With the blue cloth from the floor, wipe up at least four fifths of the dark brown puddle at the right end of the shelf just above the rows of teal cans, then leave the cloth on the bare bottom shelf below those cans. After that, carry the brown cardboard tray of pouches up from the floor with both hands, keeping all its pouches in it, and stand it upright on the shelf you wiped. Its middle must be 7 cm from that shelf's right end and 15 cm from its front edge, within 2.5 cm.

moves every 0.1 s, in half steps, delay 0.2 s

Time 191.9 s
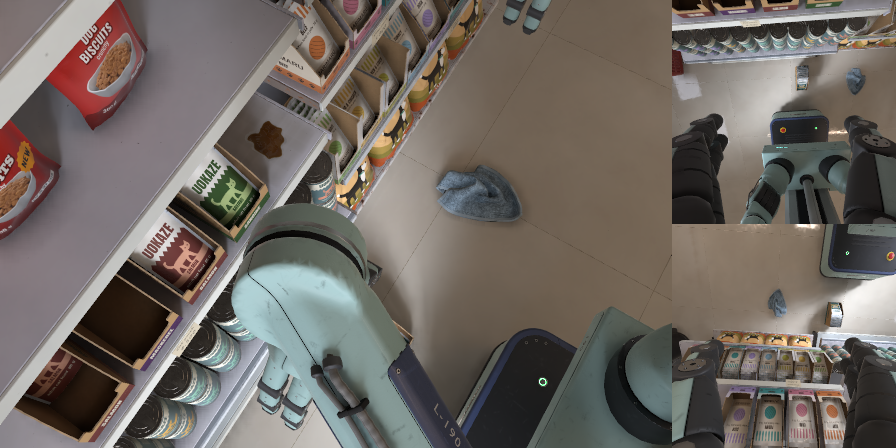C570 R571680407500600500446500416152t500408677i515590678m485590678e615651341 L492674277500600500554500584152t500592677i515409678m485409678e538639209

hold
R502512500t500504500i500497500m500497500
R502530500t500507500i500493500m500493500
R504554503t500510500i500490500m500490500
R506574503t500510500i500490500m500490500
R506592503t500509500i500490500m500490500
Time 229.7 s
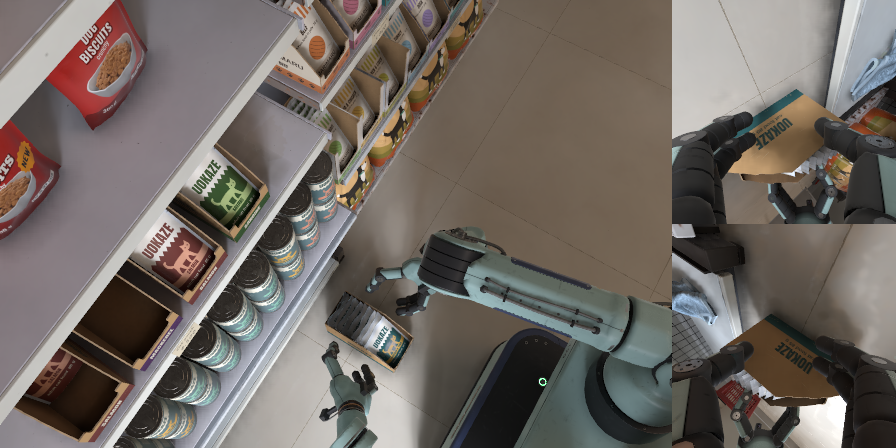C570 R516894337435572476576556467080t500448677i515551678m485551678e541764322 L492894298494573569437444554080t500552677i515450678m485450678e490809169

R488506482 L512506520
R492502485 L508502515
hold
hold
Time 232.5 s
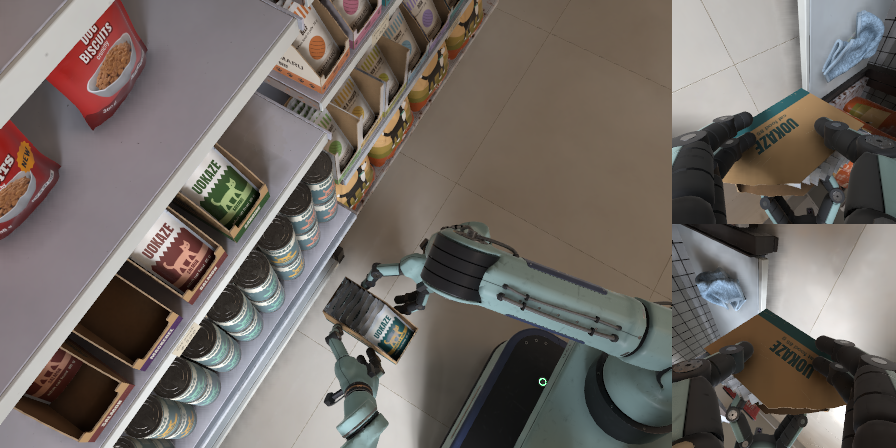C570 R515864335436574479576556466081t500448676i515551678m485551678e541733315 L495865304491574567437444554080t500552677i515450678m485450678e481793174

R493424489 L523416527m500504500
R495422489 L525416527
R495424489 L523418527m500503500
R495424491 L523418527
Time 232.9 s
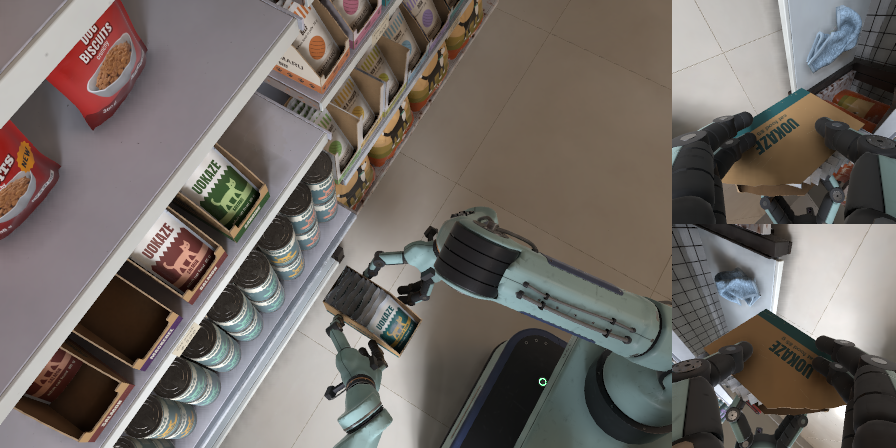C570 R517846337436574479576556465081t500447676i515551678m485550678e545718313 L497847307491574567437444554080t500553677i515450678m485450678e476781177

R493424491t500498501 L523418527t500505500
R495422491 L523416525
R495424489m500496501 L523418525m500503501
R495424489 L523418525m500503501
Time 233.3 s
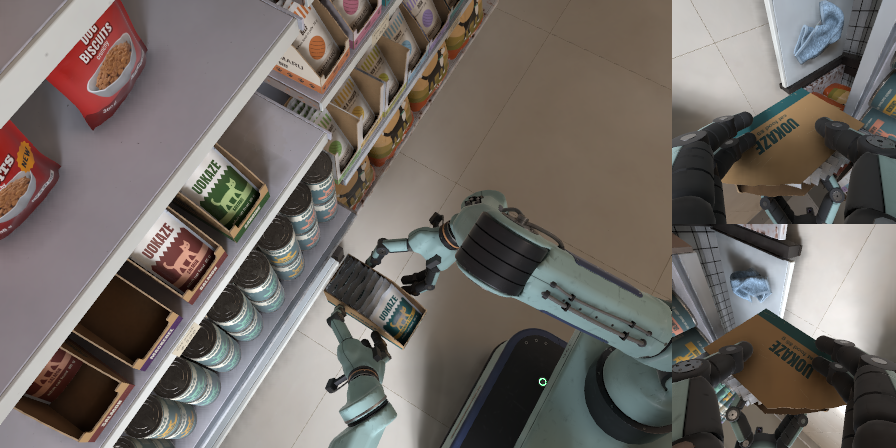C570 R518833340436574478575556465081t500447677i515551678m485550678e552705311 L498833309492574567437444554080t500553676i515450678m485450678e474767180

R495424491t500498500 L523418527m500503501
R495422491498496502500t500498500 L523418527
R495424491m500495500 L523418525
R495424489 L521416525
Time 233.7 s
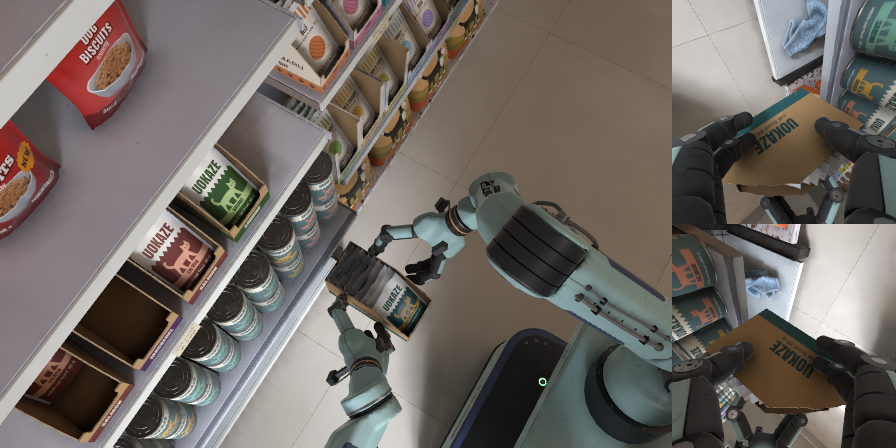C570 R520815342436574479576556465080t500448677i515551678m485551679e561692307 L500816312492574567437444554080t500552676i515450678m485450678e473751184

R495424491 L521418525
R495424491 L521418525504504499500
R497424492 L523418525
R497424492t500497500 L523418525
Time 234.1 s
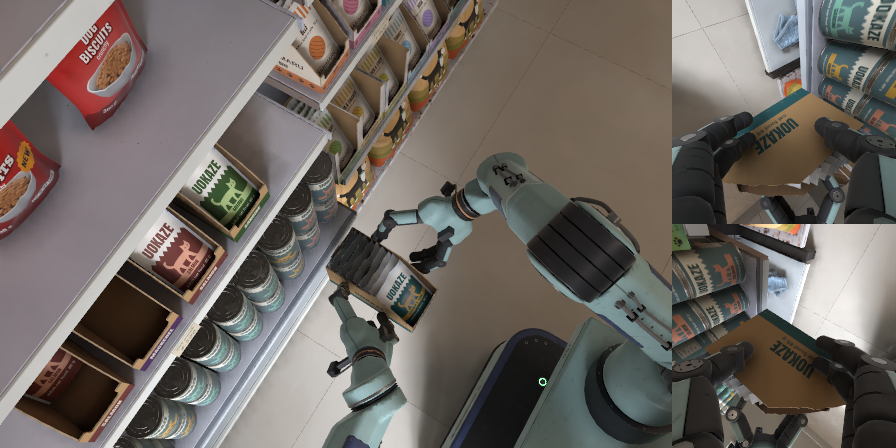C570 R521800345436574479576556465080t500448677i515551678m485551679e571681304 L501800314492574567437444554080t500552676i515450678m485450678e475735186

R495424493m500494499 L521418525t500506501
R495424493 L521418525
R497424492 L523416525m500502500
R497424492t500497500 L523416525
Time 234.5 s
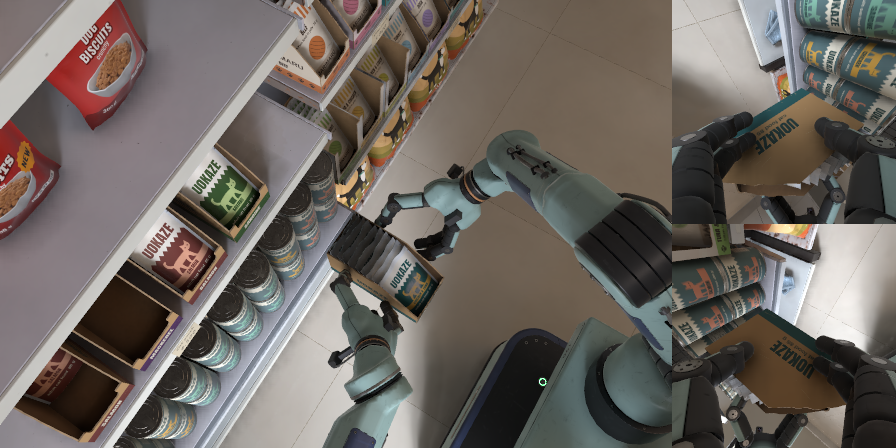C570 R522786347436574479575556465080t500448677i515551678m485551678e582672300 L502787316492574567437444554080t500552677i515450678m485450678e480720187

R495424493 L521418525t500505500
R493426493m500494500 L519418525
R491426495 L517418524
R490424497 L517416526
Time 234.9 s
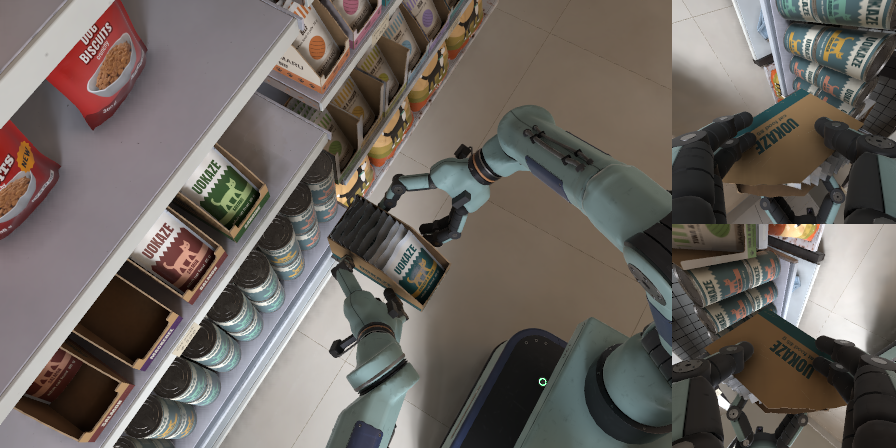C570 R524770349436574479575556465080t500448676i515551678m485551678e593666297 L504771319492574567437444554080t500552677i515450678m485450678e485709187

R490424497 L514418528
R488426496m500493501 L514418528
R486426498 L512418528504504499500
R484426498 L512418528m500502500
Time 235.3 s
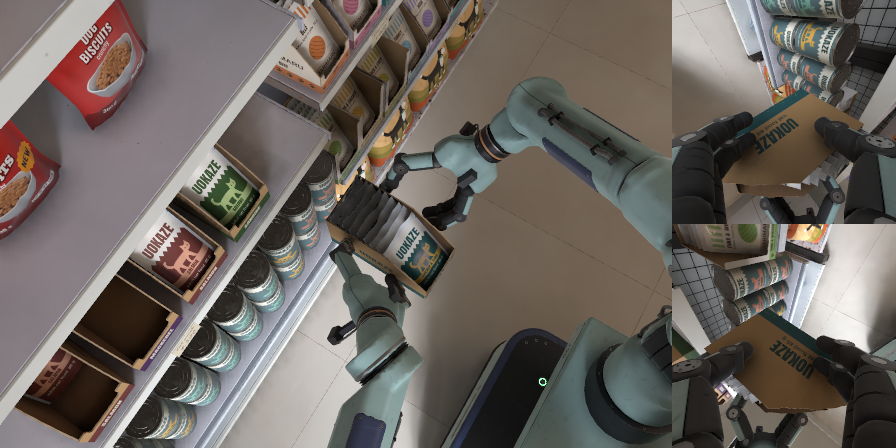C570 R524755352436574478575556465080t500448676i515551678m485551678e601662295 L504756322492574567437444554080t500552677i515450678m485450678e490701188

R482426500 L510418530
R482426500t500497501 L508418529
R480426499 L508420531
R478428501 L506420531m500502500
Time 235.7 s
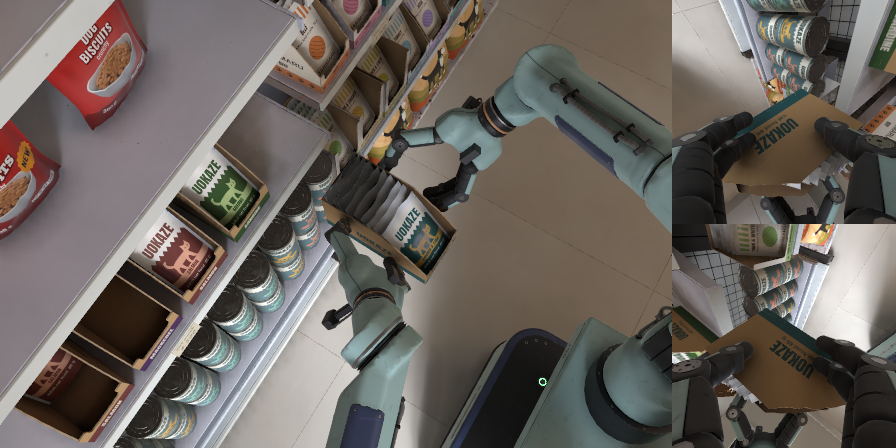C570 R522737356436574478576555465081t500447677i515551678m485550678e606661295 L502739326492574567437444554080t500552677i515450678m485449678e493696191

R478430501 L506422531t500505500
R478436499 L506428529
R478444497t500498500m500494499 L509438527
R478458495 L511450524m500502500
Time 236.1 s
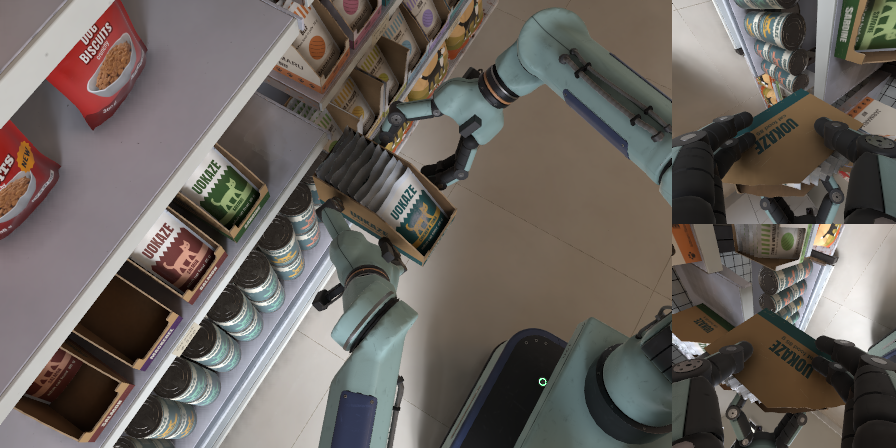C570 R521725359436574478576555465081t500447677i515551678m485550679e609660298 L500726329492574567437444554079t500552677i515450678m485449678e496692196

R481468491t500499500m500495499 L512460520
R484480486 L514474516
hold
hold
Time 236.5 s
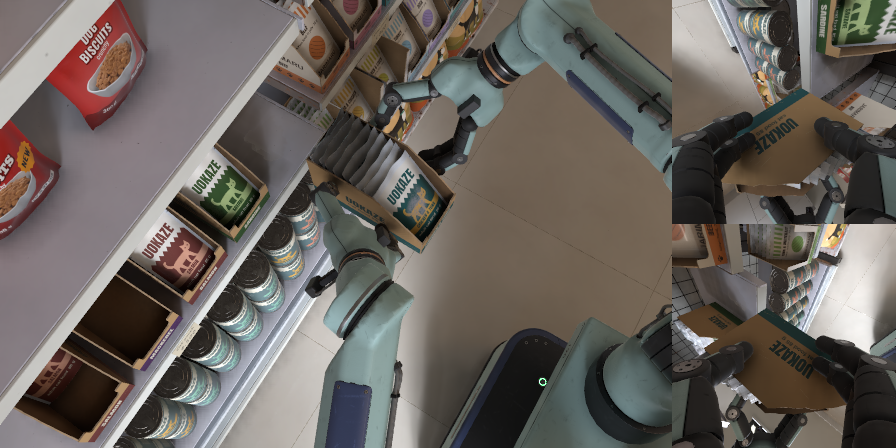C570 R519718361436573478575556465081t500448677i515551678m485551678e609661300 L499719331492574567437444554079t500551676i515450678m485449678e498691199

Rm500494500
R486498484 L517492512
R475500491 L506494519m500503500
R460502497 L490496529
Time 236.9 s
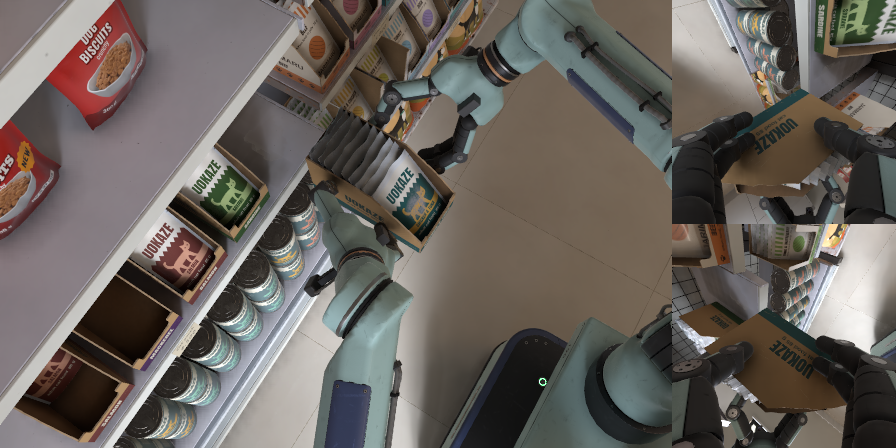C570 R519718361436573478575556465080t500448677i515551678m485551678e609661300 L498719331492574567437444554079t500551676i515450678m485449678e498691199

R443506507500494502500 L475498539504502499500
R431506515 L464498546
R420508522 L455500551
R414508525499494504500 L446500555504502501500
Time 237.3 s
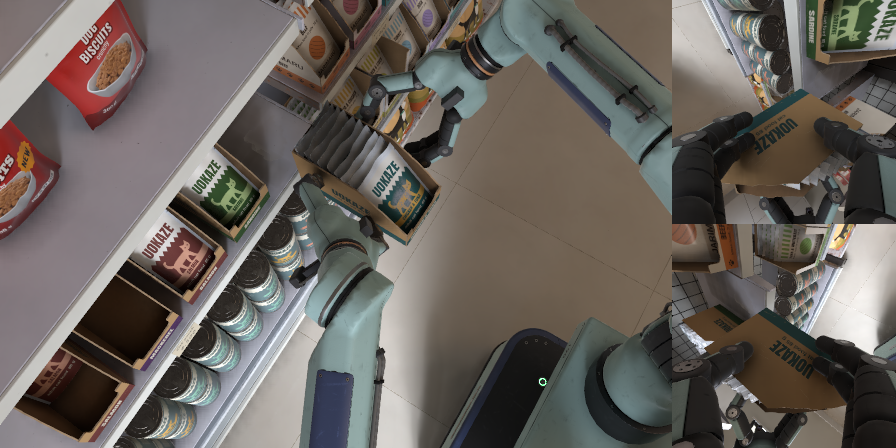C570 R511719366436573478576556466080t500448677i515551678m485551678e600664305 L490720336492574567437444554079t500551676i515450678m485449678e496694204

R412506527m500494501 L444498559
R413504529 L446498561
R416502527 L448498560m500504500
R420504524t500499500 L452498556m500504501
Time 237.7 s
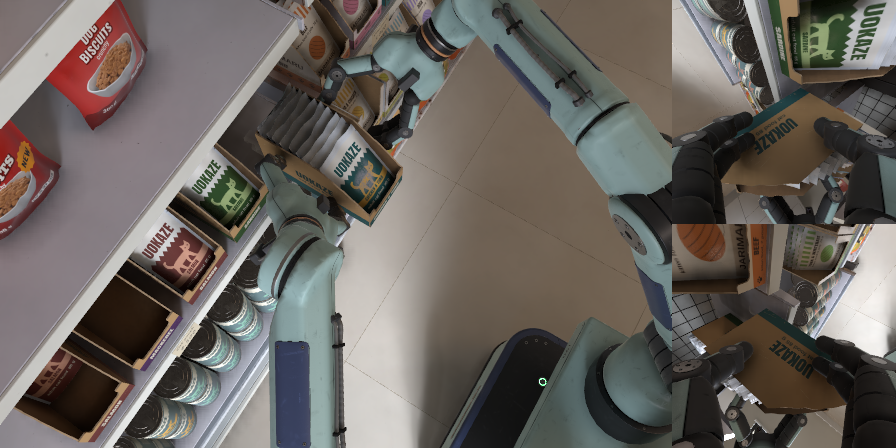C570 R493721377436573478576556466080t500448677i515551678m485550679e587674316 L473722347491574567437444553079t500551676i515450678m485449678e494701216

R434510513 L467504548
R449518503 L483512538t500507501m500505501
R467520492 L502514529
R478518483t500500501m500495500 L513512522
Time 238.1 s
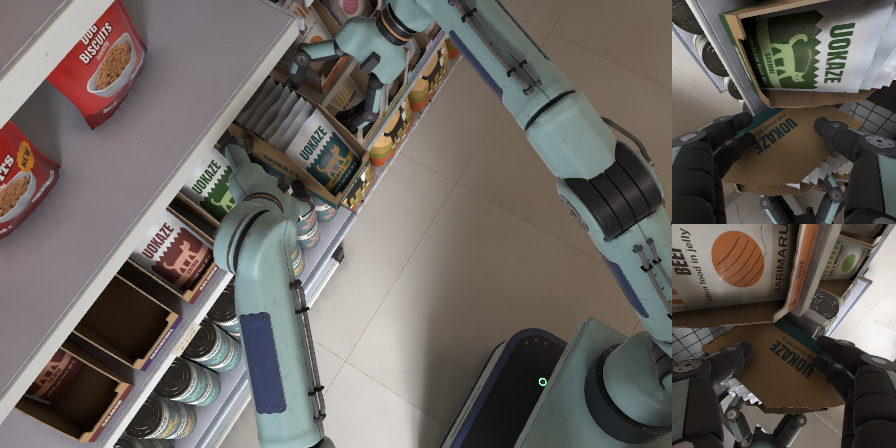C570 R483725383436573478576556466080t500447676i515551678m485550679e578684325 L463725353491574567437444554079t500551677i515450678m485449679e495707227

Rm500495499 L520504517
Lt500506500m500504500
R485500478m500497499
R485500478498494502500t500502500
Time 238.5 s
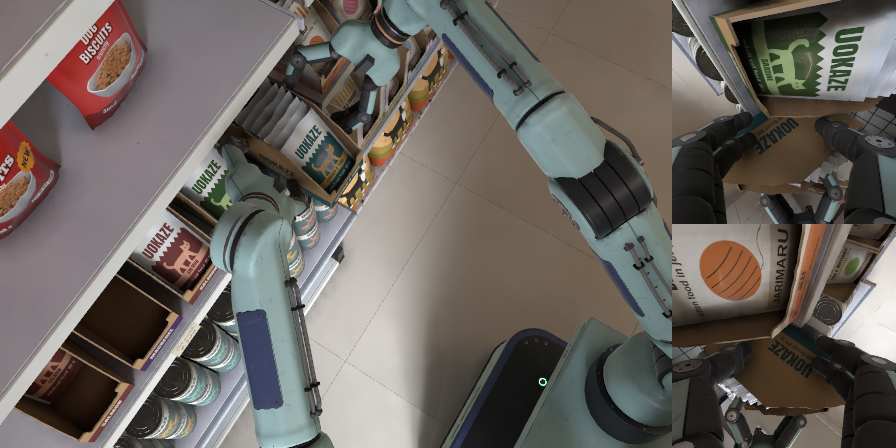C570 R483727384435573478575556466081t500446677i515551678m485549678e577684325 L463727353491573567437444553080t500553677i515450678m485451678e494708227

R485498478 Lt500504500
Rt500503500 Lm500502500
R487498478t500500499i500502500m500500501 Lt500506499i500497500m500499500
R492498485t500497500i500505500m500503501 L513496510t500509499i500495500m500496500
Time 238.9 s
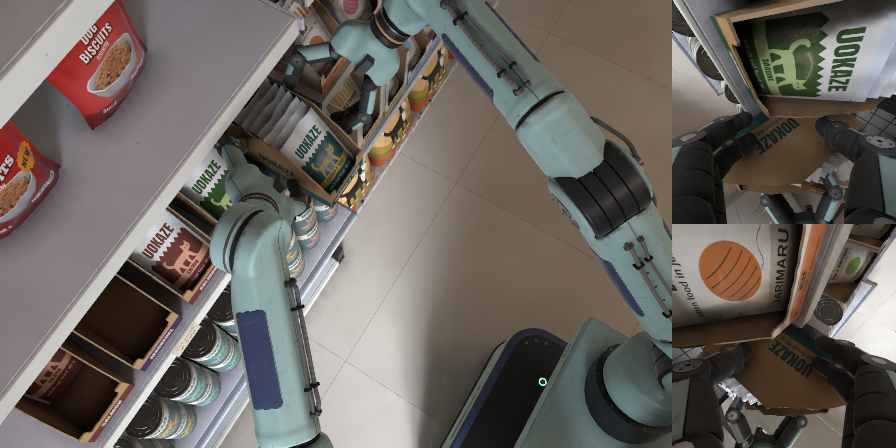C570 R483727384435573478575556466081t500447677i515551678m485550677e577685326 L463727353491573567437444553080t500553677i515450678m485451678e494708227

R497496492t500496500m500505501 L510496501t500510500m500495501
R505498495500496502500m500505501 L513498492t500510500m500493501
R517502496t500495500m500506500 L518502482504502501500m500493501
R534510486503498504500t500495500m500503500 L532510470503502504500m500497500
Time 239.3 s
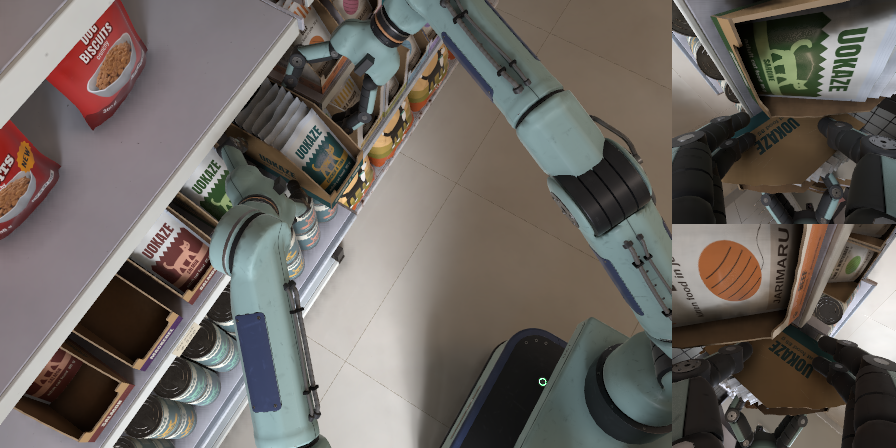C570 R484727383435572476575557466088t500444677i515555678m485554679e578685326 L465727352492572568437443553093t500561676i515445678m485446679e493708225

R551518478503498504500 L545522462503502504500t500498500
R563524468503498504500t500500501 L556526455503502506500t500495500m500501499
R567530466505500505500t500502500 L559530453503502506500t500494500e496480425
R572532461505500507500t500502500 L563532452503502506500e499480427
